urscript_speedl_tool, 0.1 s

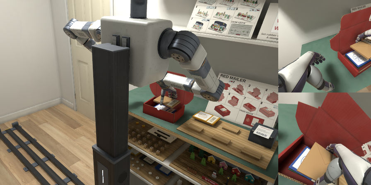R 204 620 1311, 0 100 1, 61 -1 79, 96, tips 15 -15 122, 22 106 121, 4 106 123, -13 111 120, -28 104 102. L -29 576 1448, 32 91 -28, -66 0 -75, 83, tips 15 2 124, 21 -96 126, 4 -96 126, -13 -97 121, -27 -94 107. Base. Camera 1590, 1 40 92, 100 -4 0

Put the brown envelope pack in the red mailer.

speedl(in_tool([0.021, -0.003, -0.001, 0.00, 0.00, 0.00]), a=5) # right
rq_move(15) # right
set_thumb([0.000, 0.000, 0.000]) # right
set_index([0.000, 0.000, 0.000]) # right
set_middle([0.000, 0.000, 0.000]) # right
set_ring([0.000, 0.000, 0.000]) # right
set_little([0.000, 0.000, 0.000]) # right
speedl(in_tool([0.000, 0.000, 0.000, 0.00, 0.00, 0.00]), a=5) # left
rq_move(35) # left
set_thumb([0.000, 0.000, 0.000]) # left
set_index([0.000, 0.000, 0.000]) # left
set_middle([0.000, 0.000, 0.000]) # left
set_ring([0.000, 0.000, 0.000]) # left
set_little([0.000, 0.000, 0.000]) # left
set_base([0.000, 0.000, 0.00])
